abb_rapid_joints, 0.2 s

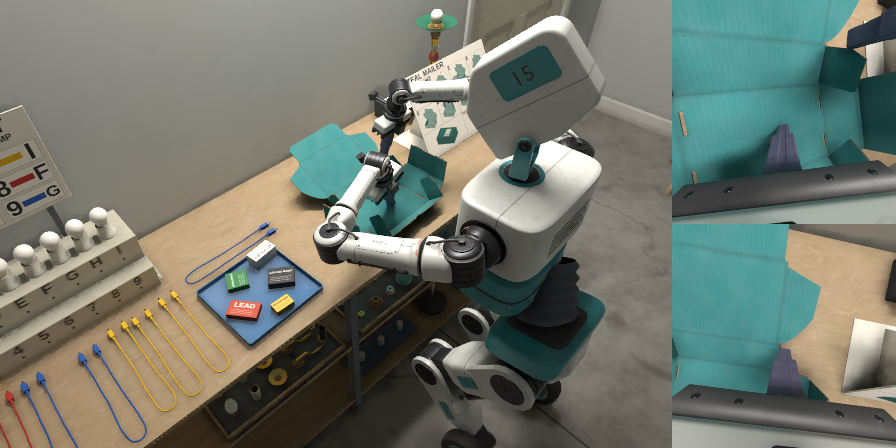R joints 98 25 -91 75 -94 86 -129, 604 -139 838, 23 0 -97, -1 -100 0, 0. L joints 80 25 -82 99 -99 69 -106, 477 -29 766, 14 -41 -90, -2 -91 41, 0. Torso joints 203. Base. Camera -308 919 1858, 54 -48 -69, -71 -71 -6
T_ROB_R: MoveAbsJ [97.5,25.2,-90.7,74.8,-94.3,85.6,-129.4], vmax, fine, tool0;
T_ROB_R: g_MoveTo 0.0;
T_ROB_L: MoveAbsJ [79.6,25.5,-82.2,99.1,-99.3,69.0,-106.4], vmax, fine, tool0;
T_ROB_L: g_MoveTo 0.0;
Set_torso [202.5];
Set_base [0.0,0.0,0.0];

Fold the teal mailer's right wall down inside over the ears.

T_ROB_R: MoveAbsJ [98.8,28.6,-90.2,83.5,-94.3,86.9,-124.2], vmax, fine, tool0;
T_ROB_R: g_MoveTo 0.1;
T_ROB_L: MoveAbsJ [78.9,25.1,-82.9,98.5,-99.9,68.7,-106.5], vmax, fine, tool0;
T_ROB_L: g_MoveTo 0.4;
Set_torso [201.6];
Set_base [0.1,-0.1,0.0];
